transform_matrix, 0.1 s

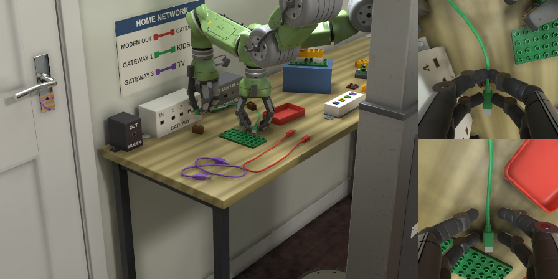R 344 -1 16, 0 0 -100, -82 -57 0, 24, tips 18 -20 147, 18 20 147, -18 20 147, -18 -20 146. L 444 109 76, 0 0 -100, -97 25 0, 0, tips 18 5 147, 18 -7 147, -18 -12 146, -18 11 146. Base. Camera -725 1356 756, 62 -67 -42, -74 -67 -2
right matrix: 0.565 -0.825 -0.001 0.344 -0.825 -0.565 0.000 -0.001 -0.001 0.001 -1.000 0.016; gripper: 0.024; thumb: 0.018 -0.020 0.147; index: 0.018 0.020 0.147; middle: -0.018 0.020 0.147; ring: -0.018 -0.020 0.146
left matrix: -0.253 -0.967 -0.001 0.444 -0.967 0.253 0.003 0.109 -0.002 0.002 -1.000 0.076; gripper: 0.000; thumb: 0.018 0.005 0.147; index: 0.018 -0.007 0.147; middle: -0.018 -0.012 0.146; ring: -0.018 0.011 0.146
base: 0.000 0.000 0.000

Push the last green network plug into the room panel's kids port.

right matrix: 0.565 -0.825 0.000 0.344 -0.825 -0.565 0.001 -0.001 -0.001 0.000 -1.000 0.016; gripper: 0.016; thumb: 0.018 -0.015 0.147; index: 0.018 0.016 0.147; middle: -0.018 0.016 0.147; ring: -0.018 -0.017 0.146
left matrix: -0.254 -0.967 -0.001 0.444 -0.967 0.254 0.003 0.109 -0.002 0.002 -1.000 0.076; thumb: 0.018 -0.030 0.121; index: 0.018 0.040 0.107; middle: -0.018 0.033 0.111; ring: -0.018 -0.034 0.110
